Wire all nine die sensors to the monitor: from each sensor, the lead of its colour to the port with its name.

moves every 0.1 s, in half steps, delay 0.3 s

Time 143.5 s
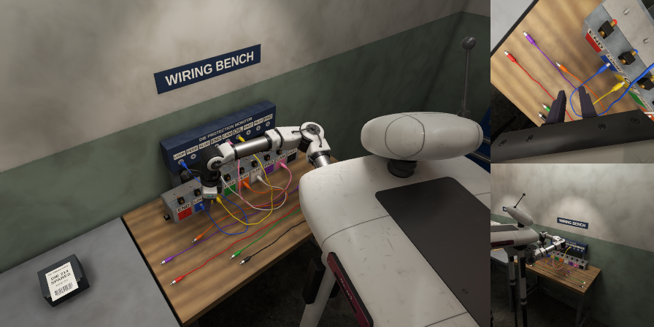C541 R464718441483599497482500598025e557664476

R417562426500468503500
R434564441500480503500
R451560458
R471544477500498500500
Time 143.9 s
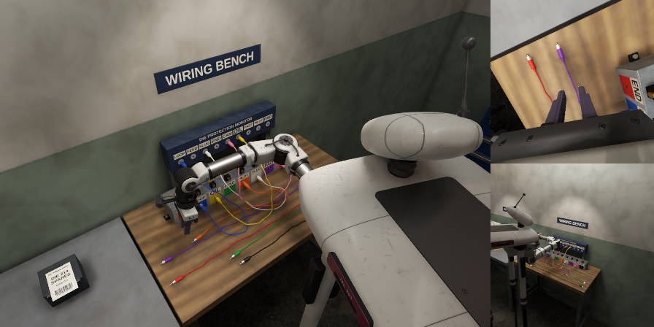C541 R445728423486599491450500587025e534671468

R488524492
R497510500
hold
hold
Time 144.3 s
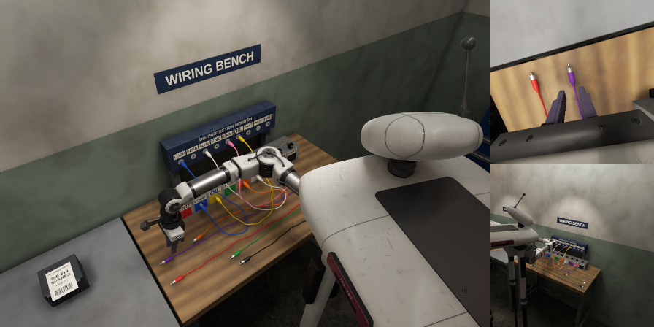C541 R434740413486599490442500582025e522678460

hold
R492518497
R485538492
R483548491
R489540494
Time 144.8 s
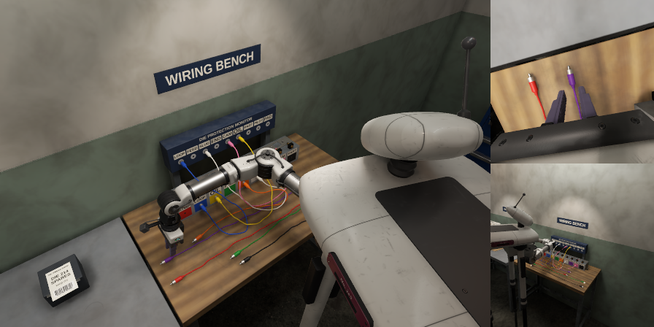C541 R434742413486599490442500582025e522679460

R493530495
R496520498
R499512499
R500508500
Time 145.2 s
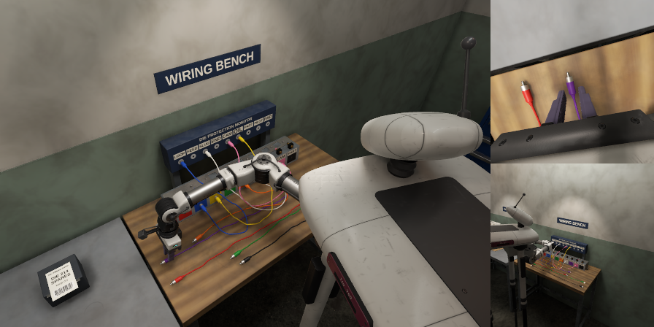C541 R431750412486599490442500582025e519683458

hold
hold
R500500500499500501476
hold
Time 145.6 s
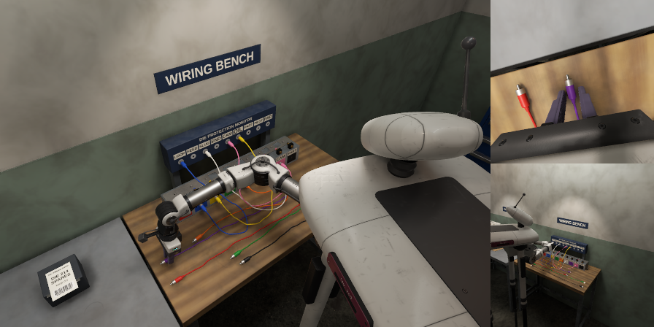C541 R430753411486599490443500582025e519685457

R500500500500500500500
hold
hold
hold
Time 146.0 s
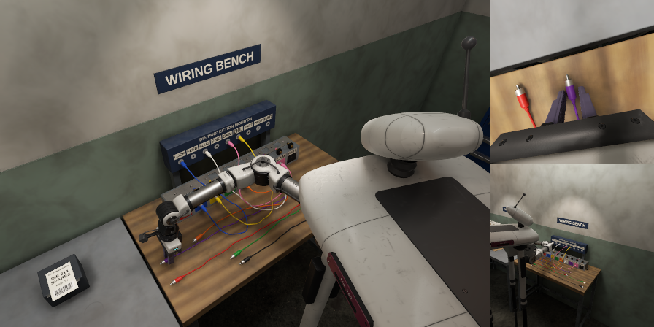C541 R431753411486598490443500582021e519685457

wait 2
R506482503
R514460509
R538432528500504500500e541468533
R567418545500510500500e568462552
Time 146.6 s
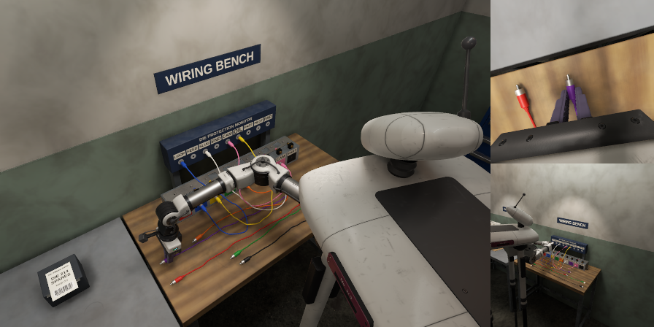C541 R430753411486598490443500582014e519685457

R589418560500520500500e589454560
R601426568500528500500
R608436572500536497500
R611444575500540497500
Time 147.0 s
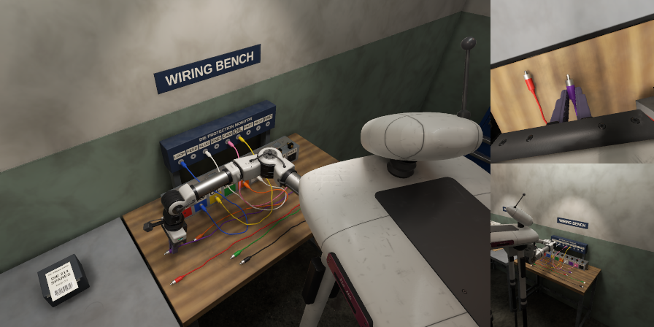C541 R438741416485598491445500584014e527679464

R611450575499540499500
R613454578499540499500
R612458582500542497500
R609460585500542497500
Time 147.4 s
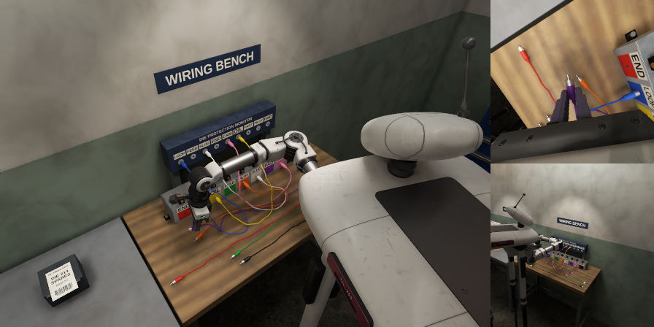C541 R459727431483598494466499594014e550669475

R604462589499542499500
R603464596500542500500
R599466602501542499500e620494484
R595468603501540499500e609496477
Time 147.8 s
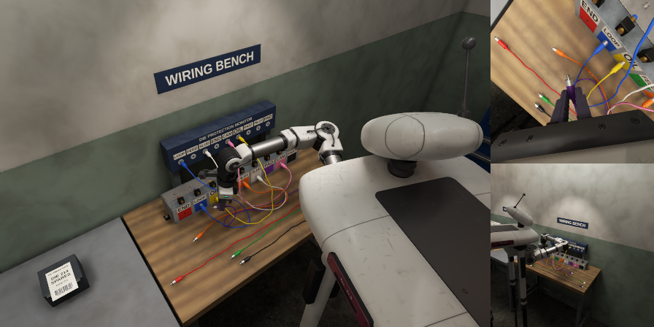C541 R482718447482598499495500600014e577663479

R591472607499540499500
R586476611499540499500
R582478615501540499500
R579480617501540499500
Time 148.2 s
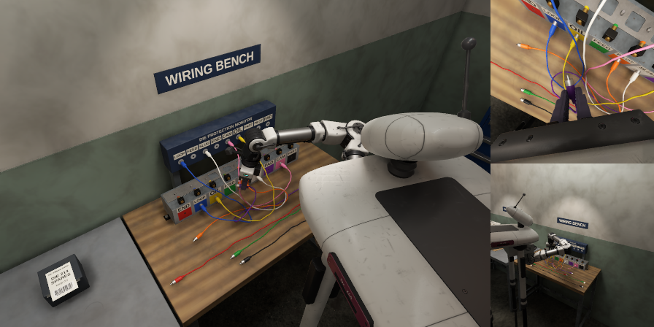C541 R503711468483598505524500597014e602661476

R574482621501542499500
R571484624500542500500
R567486625500540500500
R566488627501536499500
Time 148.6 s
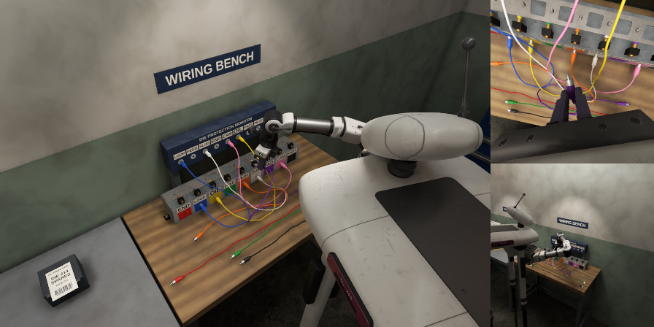C541 R521706491485598509551500586014e618660470

R558490631501530499500
R550492630501522499500
R532498619503514500500
R515504600
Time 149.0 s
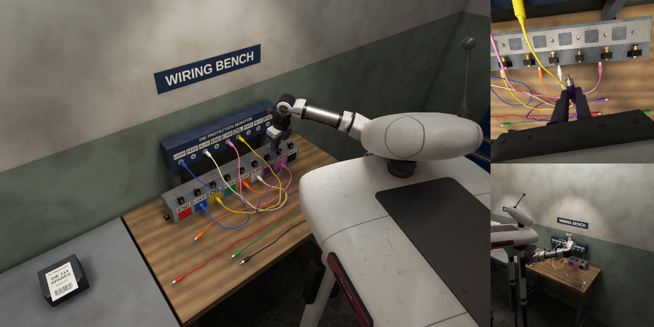C541 R535703517488599512573501568014e621660468

R499506565
R493506534
R492502512
hold
